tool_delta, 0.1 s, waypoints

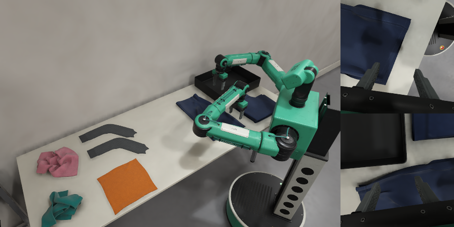R 328 1011 1480, 1 100 0, 62 0 -79, 70. L 394 1025 1172, 0 100 0, 63 0 -78, 70. Base. Camera 2039, -2 65 76, 100 3 0

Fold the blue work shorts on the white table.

R497494501500500493497 L507500503500500493497 B500500500
